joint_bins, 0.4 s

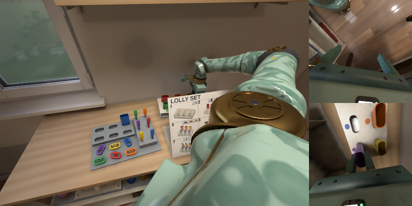R joints 83 102 -105 82 -104 75 -86, 245 -678 921, 1 0 -100, 68 -74 1, 24. L joints 10 71 -37 105 83 -78 51, 323 430 799, 0 0 -100, 0 100 0, 110. Torso joints 373. Base. Head -54 43. Camera 102 -67 1416, 43 -60 -68, -81 -58 0

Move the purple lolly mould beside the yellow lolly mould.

123 117 110 118 147 102 133 0 128 128 128 128 128 128 128 255 128 128 128 128 128 128
